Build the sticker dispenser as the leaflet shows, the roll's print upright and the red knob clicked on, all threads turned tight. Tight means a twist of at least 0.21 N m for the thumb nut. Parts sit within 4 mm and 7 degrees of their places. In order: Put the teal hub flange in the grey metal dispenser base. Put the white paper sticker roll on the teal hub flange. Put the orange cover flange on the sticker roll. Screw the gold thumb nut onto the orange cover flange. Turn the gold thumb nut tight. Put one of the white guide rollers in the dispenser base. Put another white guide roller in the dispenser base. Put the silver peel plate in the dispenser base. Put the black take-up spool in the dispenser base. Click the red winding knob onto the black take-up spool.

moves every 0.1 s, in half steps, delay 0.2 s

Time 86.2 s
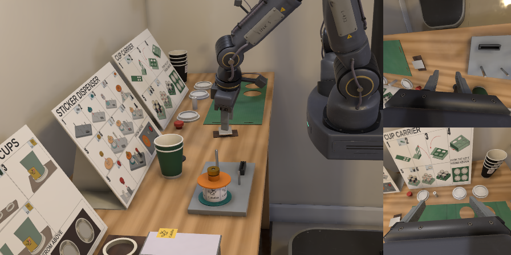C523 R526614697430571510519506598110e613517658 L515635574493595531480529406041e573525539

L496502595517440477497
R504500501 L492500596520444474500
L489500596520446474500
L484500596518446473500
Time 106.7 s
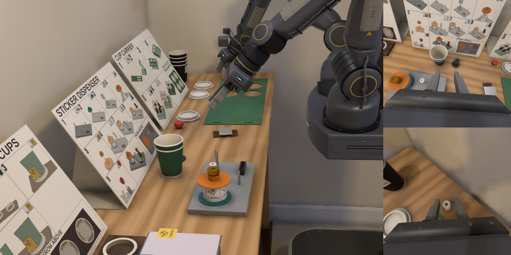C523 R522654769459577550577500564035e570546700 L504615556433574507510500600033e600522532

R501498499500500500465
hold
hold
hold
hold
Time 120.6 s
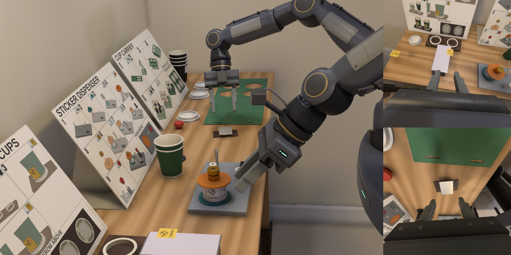C523 R515645618500588453600500499056e582567613 L512615448433574506510500600033e609522424

hold
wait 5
R503498497
hold
hold
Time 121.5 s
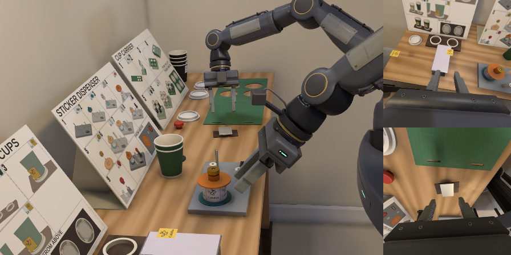C523 R515645618500588453600500499056e582567613 L512615448433574506510500600033e609522424

R501498499
hold
R501500499
R503516497
R503538497
R503550497
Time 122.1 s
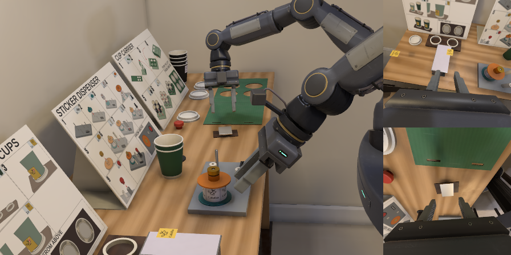C523 R515646617500588453600500499056e582567613 L512615448433574506510500600033e609522424

R503550497
R504544499
R503532497
R501518499
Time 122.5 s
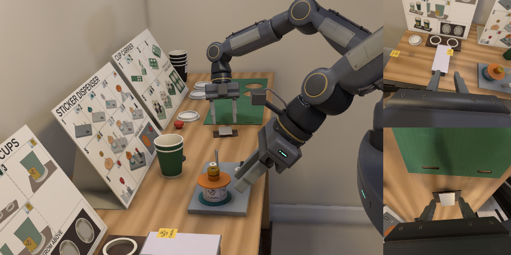C523 R515657617500588453600500499056e580573615 L512615448433574506510500600033e609522424

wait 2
R501496499500500500460
R501498499500500500460
R501498499500500500460
hold
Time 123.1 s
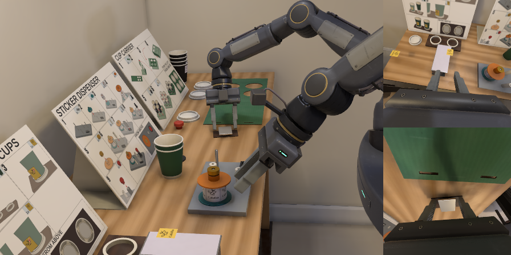C523 R515660617500588453600500499056e580574615 L512615448433574506510500600033e609522424

R501498499500500500460
R501498499500500500490
R501498499501500501490
R501498499501500501490
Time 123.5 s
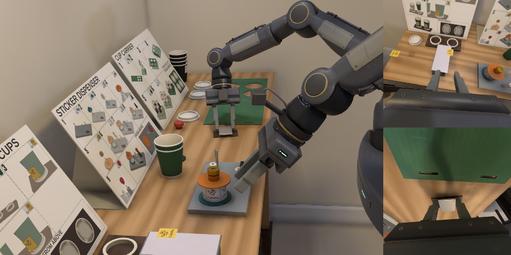C523 R515660617500588453600500499041e580574615 L512615448433574506510500600033e609522424

hold
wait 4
R501478496
R503456491501498501500
R506442480510492510500
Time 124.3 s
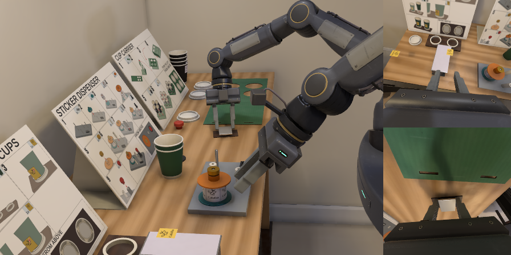C523 R515659617500588453600500499041e580573615 L512615448433574506510500600033e609522424

R510440465520484517500
R512434448530476524500
R512436436534470528500
R512436433536470529500
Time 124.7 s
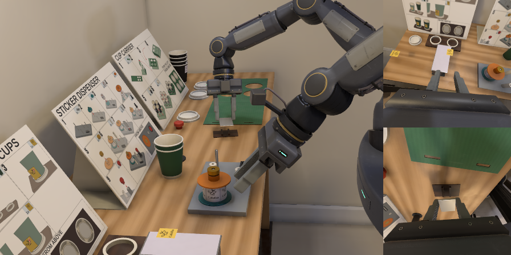C523 R517647611495593463599509509041e588555610 L512615448433574506510500600033e609522424

R512436431538468529500
R514438429540468531500
R512446428538468532500
R512458428538468532500
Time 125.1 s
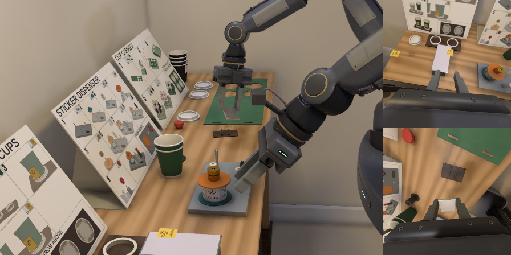C523 R519633596479597488590524537041e601536597 L512615448433574506510500600033e608522424

R512468428540468531500
R511478432536470529500
R510488436533472527500
R510496442531474525500
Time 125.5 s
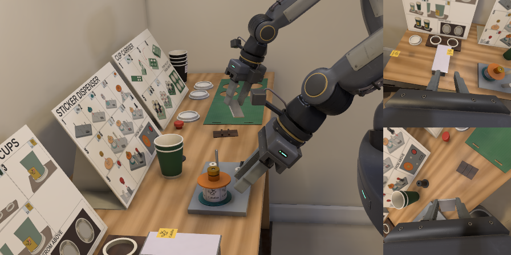C523 R521625581456590508571529564041e610526586 L512615448433574506510500600033e608522424

R510502448528478522500
R508504449527478521500
R507508448528476522500
R508512441531474528500
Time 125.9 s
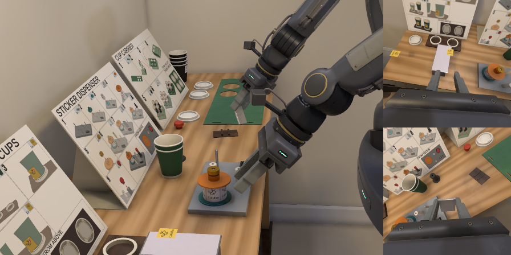C523 R523625566437575518550521584041e609524579 L512615448433574506510500600033e608522424

R509516431536470532500
R507520428537468534500
R508530426531472528500
R511544435516486515500e392550424
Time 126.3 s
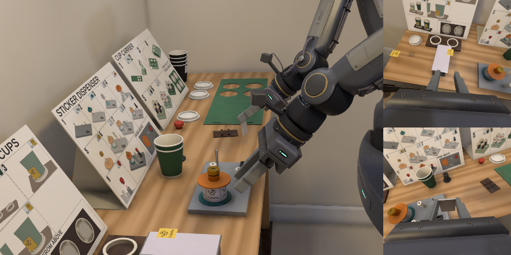C523 R525629552418554519526505596041e591529573 L512615448433574506510500600033e608522424

R514550446e415546421
R510540465
R506524483
R503510494
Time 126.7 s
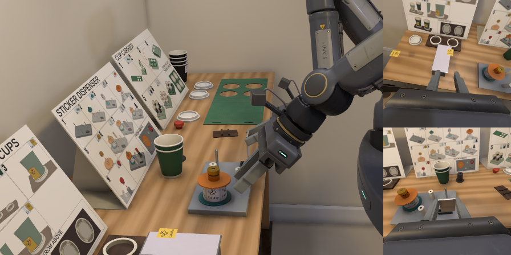C523 R527638541414547518520500598041e572539559 L512615448433574506510500600033e608522424

hold
hold
hold
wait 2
R503498503
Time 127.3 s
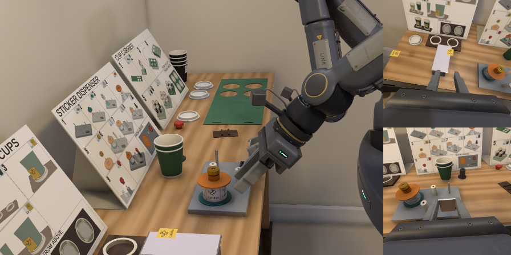C523 R527640539414547518520500598041e570540557 L512615448433574506510500600033e608522424

hold
hold
R501500501
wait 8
R484500504
R470500507
